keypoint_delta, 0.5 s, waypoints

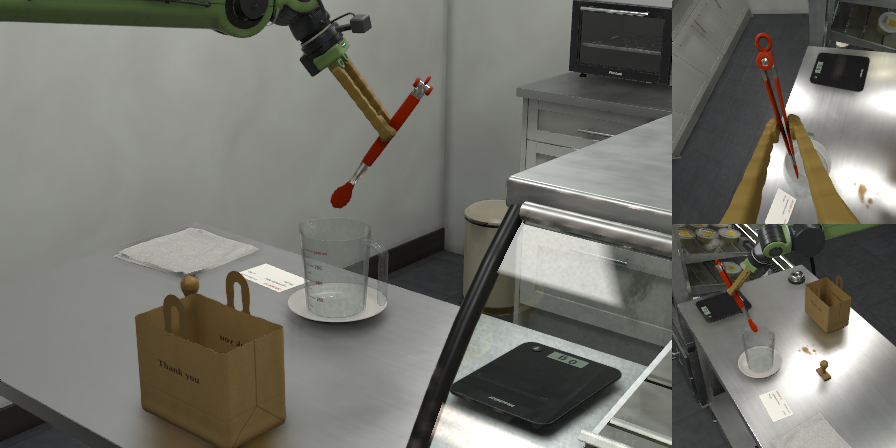R 75 428 1719, 58 81 -2, -21 12 -97, 11. Camera 1657, 0 32 95, 100 1 0

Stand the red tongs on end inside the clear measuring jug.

R477530515512486515529478535
